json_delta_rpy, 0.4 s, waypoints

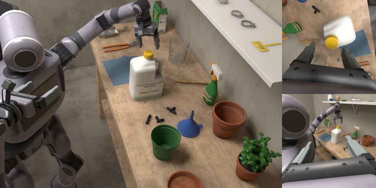R 286 -94 1346, -7 98 -16, 98 10 19, 94. L 373 514 1195, 18 15 -97, -97 -10 -20, 78. Camera 858 -580 2001, -31 66 -69, 88 47 5

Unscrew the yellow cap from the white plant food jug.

{"right": {"position": {"x": 0.0, "y": 0.1, "z": 0.0}}, "left": {"position": {"x": 0.6, "y": 2.3, "z": -7.5}, "rotation": {"roll": -6.8, "pitch": 7.6, "yaw": -0.5}}}
